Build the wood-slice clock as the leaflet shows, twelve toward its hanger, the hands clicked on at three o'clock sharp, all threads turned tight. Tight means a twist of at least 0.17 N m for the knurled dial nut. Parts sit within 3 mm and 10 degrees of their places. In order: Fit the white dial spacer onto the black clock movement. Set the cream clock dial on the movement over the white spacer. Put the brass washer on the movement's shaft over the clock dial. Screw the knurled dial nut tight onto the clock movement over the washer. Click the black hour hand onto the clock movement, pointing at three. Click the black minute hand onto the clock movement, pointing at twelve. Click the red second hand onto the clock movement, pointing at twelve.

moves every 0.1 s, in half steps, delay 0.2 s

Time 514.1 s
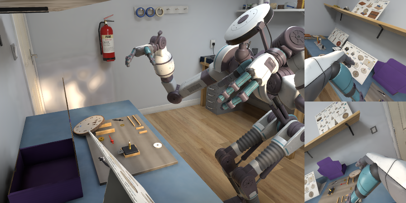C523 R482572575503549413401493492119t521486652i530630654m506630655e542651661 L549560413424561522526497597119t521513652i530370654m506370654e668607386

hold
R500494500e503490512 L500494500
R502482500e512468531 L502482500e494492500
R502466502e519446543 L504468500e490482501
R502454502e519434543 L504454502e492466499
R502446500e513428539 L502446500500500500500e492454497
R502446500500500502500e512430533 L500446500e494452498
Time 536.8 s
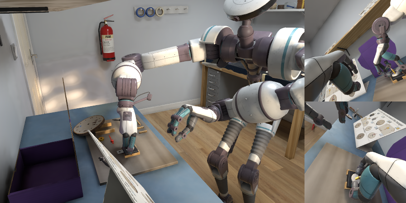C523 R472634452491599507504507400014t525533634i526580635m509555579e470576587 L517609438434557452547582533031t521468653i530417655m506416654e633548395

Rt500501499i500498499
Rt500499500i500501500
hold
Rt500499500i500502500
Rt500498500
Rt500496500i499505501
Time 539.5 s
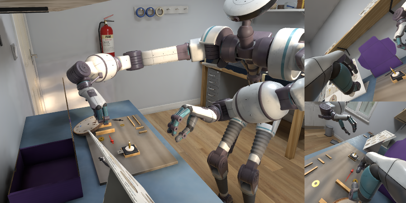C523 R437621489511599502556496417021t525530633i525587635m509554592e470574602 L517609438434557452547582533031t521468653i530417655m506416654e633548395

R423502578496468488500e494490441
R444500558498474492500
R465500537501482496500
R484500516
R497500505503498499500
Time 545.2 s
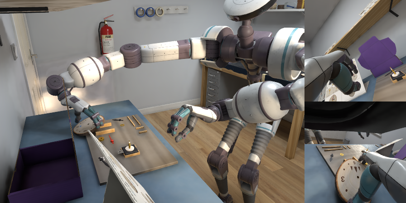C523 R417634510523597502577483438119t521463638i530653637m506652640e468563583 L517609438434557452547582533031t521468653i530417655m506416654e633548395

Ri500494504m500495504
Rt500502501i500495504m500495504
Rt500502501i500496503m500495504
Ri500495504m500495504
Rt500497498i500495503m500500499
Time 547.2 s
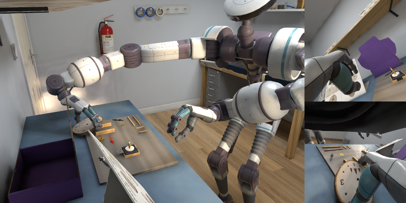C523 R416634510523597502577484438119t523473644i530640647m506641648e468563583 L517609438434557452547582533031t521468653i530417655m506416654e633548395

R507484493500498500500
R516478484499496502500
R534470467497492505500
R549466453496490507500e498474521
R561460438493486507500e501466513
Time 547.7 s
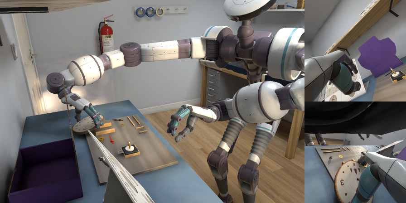C523 R418631508522597502578484439119t522472644i530640647m506641649e468561584 L517609438434557452547582533031t521468653i530417655m506416654e633548395

R573462428492484509500e497470501
R579464423493482510500e500472493
R579470423493482510500e500480483
R580476421493484510500e500484476
R580484421493484510500e501486469
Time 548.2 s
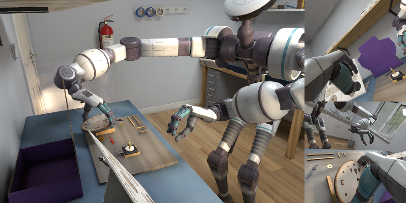C523 R437621489512599500588489453119t521472644i530640647m506641649e468553586 L517609438434557452547582533031t521468653i530417655m506416654e633548395

R581492419493482510500e502490458
R580496421493482510500e504488452
R579500423496482509500e507488447
R574498427496484509500e508488445
R562504440496486509500
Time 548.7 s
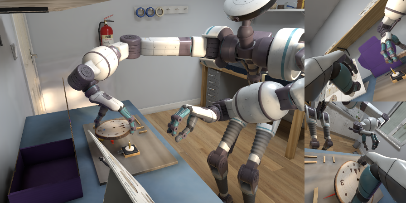C523 R458618467502600496595496469119t521472644i530640647m506641649e469549577 L517608438434557452547582533031t521468653i530417655m506416654e633548395

R545504455496490507500
R525506474498494503500
R511508491
R504504498
R500504500
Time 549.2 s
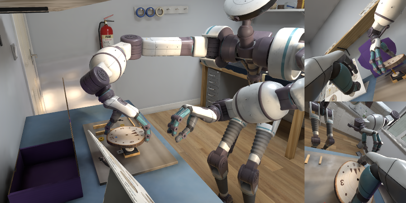C523 R471620454496600494598502478119t521472644i530640647m506641649e470548565 L517609438434557452547582533031t521468653i530417655m506416654e633548395

hold
Rt500533508m501482503
hold
hold
R503500499
hold
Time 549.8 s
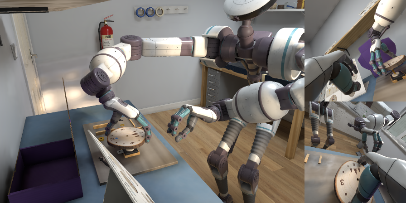C523 R471621454497600494598502478119t522473644i531640647m507641649e470549565 L517609438434557452547582533031t521468653i530417655m506416654e633548395

R506502499501500498500
R508502498502502497500
R507506500
R504510501t498532508
R504514501e499502497
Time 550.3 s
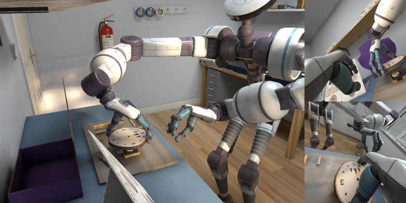C523 R472621454498600495597501478119t522473644i531640647m507641649e471549565 L517609438434557452547582533031t521468653i530417655m506416654e633548395

R503518499e501498496
R500516500e499506497
R500512500e499508497
R499510502
R500506500500500500500
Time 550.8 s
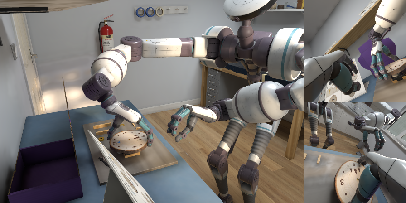C523 R473625454498600495597501477119t522473644i531640647m507641649e471550564 L517609438434557452547582533031t521468653i530417655m506416654e633548395

hold
R500500500
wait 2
R500502500
R500506500
R500512500
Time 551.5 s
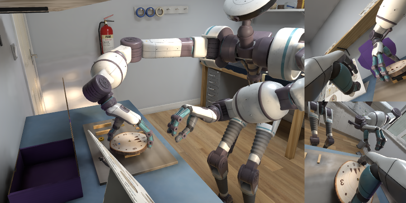C523 R473627454498600495597501477119t522473644i531640647m507641649e471551564 L517609438434557452547582533031t521468653i530417655m506416654e633548395

R500516500
R500518500
R500516500t500525508i499482506m500486503
R500510500t499508503i499494502m500495501
R500506500t500499500i500500499m500501500
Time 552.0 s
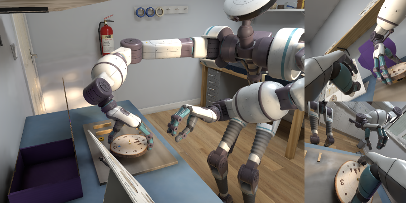C523 R473630454498600495597501478119t522473644i531640647m507641649e471553564 L517609438434557452547582533031t521468653i530417655m506416654e633548395

Rt497500499i500500499m500501499
Rt500499499i501500500
R500498500t501499499i500501500m500500499
R500492500t500497498i500502499m500502498
R500482500t497493495i499506495m500508493e500484500
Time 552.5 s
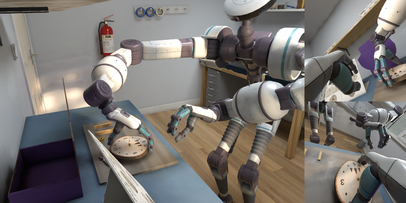C523 R473632454498600495597501477119t522471643i531643645m507644647e471554564 L517609438434557452547582533031t521468653i530417655m506416654e633548395

R500472500t498491491i499509492m500511491
R502460501t500491490i499511490m499511490
R502452501t501493492i500511490m499510490
R500458500
R500474500t500497498i500504496e501482498
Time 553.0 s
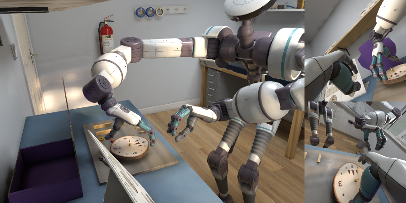C523 R473626454498600495597501477119t521460634i530652638m506654638e471551564 L517609438434557452547582533031t521468653i530417655m506416654e633548395

R500488500
hold
R500502500
hold
hold
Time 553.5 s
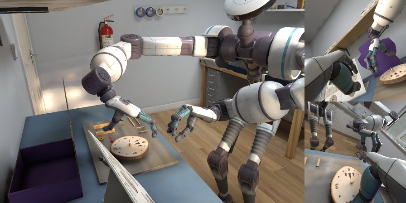C523 R473619454498600495597501477119t521456630i530660630m506661631e471547565 L517609438434557452547582533031t521468653i530417655m506416654e633547395

Rt500502503i498497505m500491504
Rt504510511i496488513m500455509
Rt501521517i494478518m501413490
Rt500525517i494474517m502413465
Rt501519511i496481510m503446459
Rt500511505
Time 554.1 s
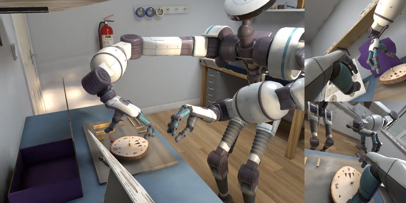C523 R473619454498600495597501477119t523466641i526649643m506610639e471547565 L517609438434557452547582533031t521468653i530417655m506416654e633547395

Rt499505502m501496490
Rm500497493
Rt499503501i500498501
R498500506500502500500t499505502i499495502
R495500514500504500500t500508501i500492502
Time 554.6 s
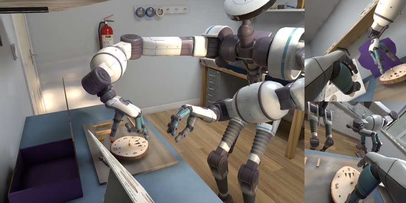C523 R473619454498600495597501477087t522486652i522630653m509556597e471547565 L517609438434557452547582533031t521468653i530417655m506416654e633547395

R492500526500508500500t500510501i500490501
R491500535501510498500t500510500i500491500
R488500543501512498500t500510500i500492499
R487500544501512498500t500510500i500492500e493498553
R487500544501512498500t500510500i500491500e495492550
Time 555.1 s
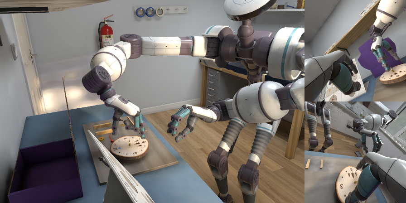C523 R472619459498600496596501472067t522498654i522616655m508554593e469547571 L517609438434557452547582533031t521468653i530417655m506416654e633547395

R488500543501512498500t500510496i500490495
R486494542498514499500t500510490i500490491
R489506545501514498500t502510485i502491486
R487500544501512498500t502507486i503492485
R488500543501512498500t501507490i502492490e501496549
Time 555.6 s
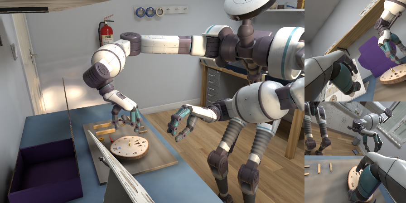C523 R469619469498600496593500462044t522513651i522602652m508554593e468547586 L517608438434557452547582533031t521468653i530417655m506416654e633547395

R488500543501512498500t500508494i501491495e502494550
R487500544501512498500t500509497i501490499e504494548
R487502544501512498500t500508499i501495500e505496549
R488504543500512500500t500506500i500496500e505502549 Le504506498
R488510543503514499500t500501500
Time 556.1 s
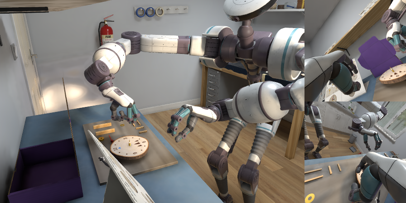C523 R465619483499600497587500450021t524528633i525585635m508554593e469546600 L517608438434557452547582533031t521468653i530417655m506416654e633547395

R488510543503514499500t501500500
R486508542500512500500
R488512543501512498500t500502499i500497499m500500499
R488512543501512498500t500501500i500501500m500500501
R486512542500512500500t500501500i500501500m500500501e512500547
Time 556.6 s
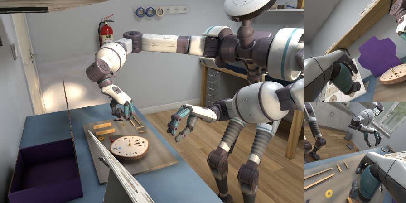C523 R461621495499600499580500440015t524533633i526582635m508554593e470547613 L517609438434557452547582533031t521468653i530417655m506416654e633548395

R488512543500512500500e511498541
R488512543501512498500
R489514541501512498500
R488510535500510500500
R492514526502508501500
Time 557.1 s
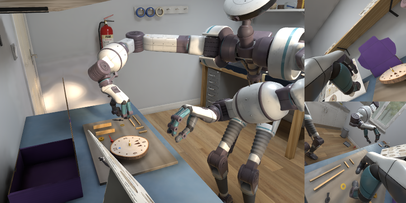C523 R458625507500600499572500431013t524534633i526582635m508554593e473549625 L517609438434558452547582533031t521468653i530417655m506416654e633548395

R495516514
R498516506501502498500
R499518502
R500518500
R500514500
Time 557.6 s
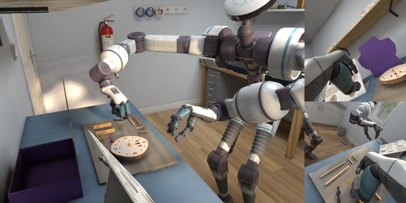C523 R456628513500600500568500426013t524534633i526582635m508554593e475550630 L517609438434557452547582533031t521468653i530417655m506416654e633548395

R500510500
R500508500
hold
hold
hold
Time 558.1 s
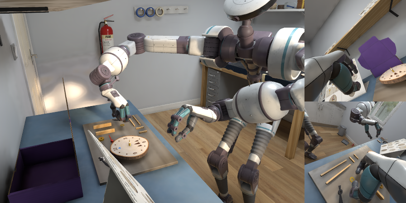C523 R456632513500600500568500426013t524534633i526582635m508554593e475552630 L517609438434557452547582533031t521468653i530417655m506416654e633548395

R502504501
R503510499
R503518499e500498500
R503522499
R503520499
R502518501
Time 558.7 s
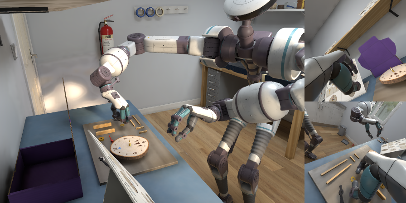C523 R457634513500600500568500426013t524534633i526582635m508554593e475552630 L517609438434557452547582533031t521468653i530417655m506416654e633548395

R502514501499500502500
R500508500
hold
hold
Rt500501500i500499501
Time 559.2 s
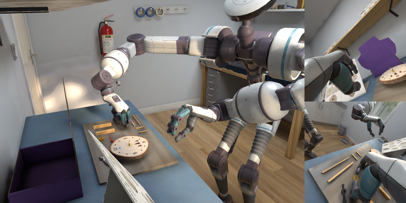C523 R457639513500600500568500426013t524534633i526582635m508554593e475553629 L517609438434557452547582533031t521468653i530417655m506416654e633548395

Rt499505500i500496501
Rt500505500
Ri501495500
Ri500495500
Rt500501500i501495500
Rt500502500i501495500
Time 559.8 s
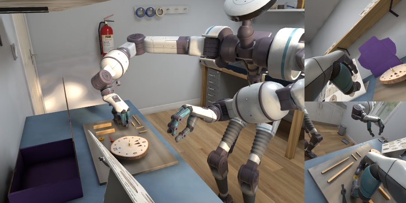C523 R457638513500600500567500426006t524539633i527577635m508554593e475553629 L517609438434557452547582533031t521468653i530417655m506416654e633548395

Rt500500499i500499499m500500499
Rt500502498i500498498m500500496
hold
Rt501504498i501496499m500500496
Rm500500496
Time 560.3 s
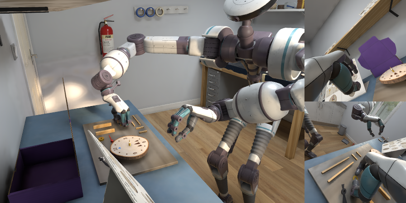C523 R457639513500600500567500426005t524538633i527575635m508554591e475553629 L517609438434557452547582533031t521468653i530417655m506416654e633548395

Rt500503499i500497500m500500496
Rm500500496
Rt500504499m500500497
Rm500501497
R500500500i501497499m500501497
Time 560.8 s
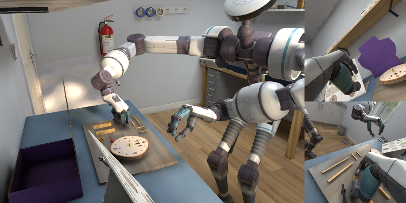C523 R457638513500600500567500426005t524538633i527574635m508554585e475553629 L517609438434557452547582533031t521468653i530417655m506416654e633548395

R500498500
R501492498
R501486496t500503499i500497499
R504478483t500502499i500498499m500500502
R508470467500502500500m500499503
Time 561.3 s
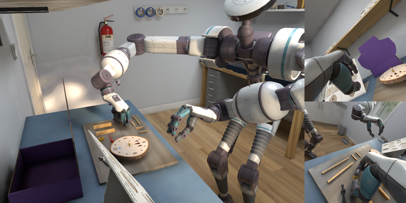C523 R457637513500600500568500426006t524539633i527574636m508555581e475553630 L517609438434557452547582533031t521468653i530417655m506416654e633548395

R513464446e489480463
R518460430500504500500m500500502e484476446
R521456415500504500500e483476436
R523456409500504500500
R524462403500506500500
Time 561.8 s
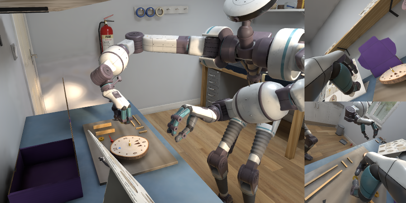C523 R460628499500600500566500425005t524539633i527574636m508555584e473549622 L517609438434557452547582533031t521468653i530417655m506416654e633548395

R526474401500506500500e487486416
R523486398500506500500e490486411
R524494396t500503499i500497498e494486412
R524498400497504501500i500496498m500500499e498490414
R523502409497506501500t501504499i501496498
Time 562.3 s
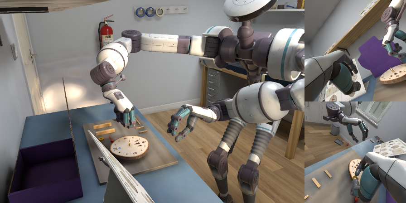C523 R467621472500600501562501422005t524539633i527574636m508555585e469544600 L517608438434557452547582533031t521468653i530417655m506416654e633549395

R518506430m500500498
R514508451499502502500m500500498
R506506473m500500498
R502508489t500503499i500497499m501500500
R498508499m500500501
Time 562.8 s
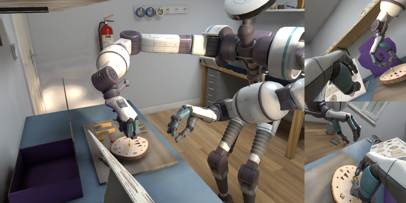C523 R472621452500600501560501420005t525539634i527574635m508555583e469544580 L517609438434557452547582533031t521468653i530417655m506416654e633548395

R500504500m500500502
Rm500500502
R500500500
hold
hold
hold
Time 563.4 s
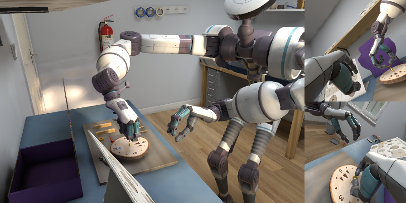C523 R472623451500600500560500420005t525539634i527574636m509555585e469545579 L517609438434557452547582533031t521468653i530417655m506416654e633548395

R500502500
R500506500
R500510500
R500518500
R500524500
R500524500
R500520500
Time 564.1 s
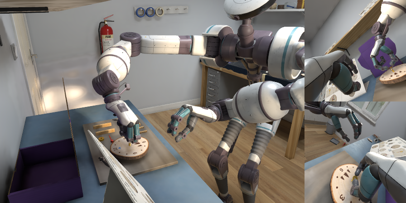C523 R472625451500600500560500420005t525539634i527574636m509555585e469546579 L517609438434557452547582533031t521468653i530417655m506416654e633548395

R500516500
R500512500
hold
hold
hold
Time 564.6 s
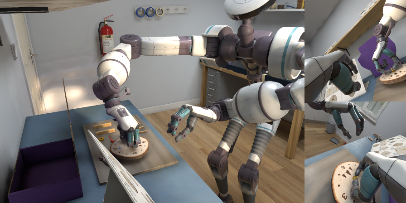C523 R472630451500600500560500420005t525539634i527574636m509555585e469549578 L517609438434557452547582533031t521468653i530417655m506416654e633548395

R500502500t500501499i500498499
Rt499500500i500499500
Rt500499500i500501500
Rt500499500
Rt501498500i500502500
Rt500497500i499505500m500500503
Rt500499500m500499506
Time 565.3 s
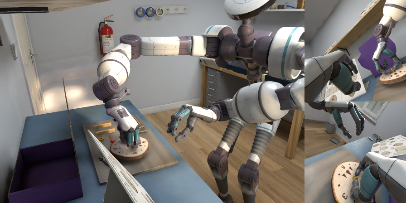C523 R472630451500600500560500420006t524538634i527575636m509555585e469549578 L517609438434557452547582533031t521468653i530417655m506416654e633548395

Rm500500506
Rt500501500m500500504
Rm500500502
R500498500
R500496500
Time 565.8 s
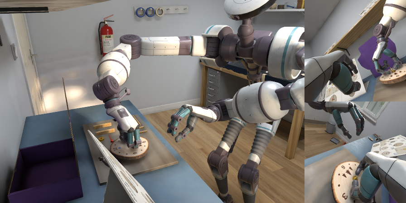C523 R472630451500600500560500420010t525536634i526580636m509554591e469549578 L517609438434557452547582533031t521468653i530417655m506416654e633548395

R500488500500502500500m500500501e501486503
R500476500e501482503
R490462508500510500500e500474517
R474454521500526500500e500466543
R450462541500546500500t500497500i500503500e500458568
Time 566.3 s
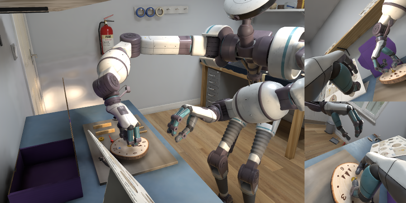C523 R472627451500600500558500419010t525537634i526580636m509554593e469547578 L517609438434557452547582533031t521468653i530417655m506416654e633548395

R431482562500568500500e504452587 Le500504500
R422494566497576501500e509448590
R429510563497570501500t500498500e510456567
R434520555500566500500e512454547
R436530551500562500500e510468536
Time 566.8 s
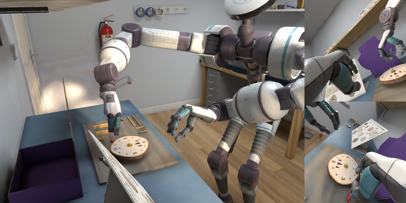C523 R456621465500600500508500400014t525534634i526583636m509554593e470536596 L517609438434557452547582533031t521468653i530417655m506416654e633548395

R438536550499560502500e503508538
R444540547499554502500e498544539
R455532537501542503500e496552534
R469522525501528503500e498536521
R486510510501514503500e500514507
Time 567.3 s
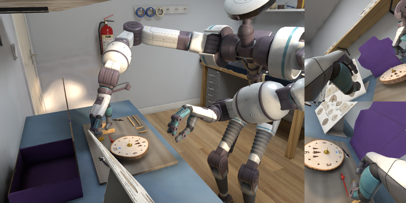C523 R440629479501600499454500411015t525533634i526583636m509554593e471534608 L517609438434557452547582533031t521468653i530417655m506416654e633548395

Re499508502
hold
R498498499
hold
hold
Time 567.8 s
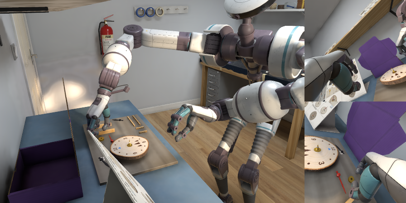C523 R437631481500600500446500416015t525533634i526583636m509554593e471539611 L517608438434557452547582533031t521468653i530417655m506416654e633547395

R501504496e500512500 Le504508498
R503510495
R503518495
R500516493500500500500
R501522496
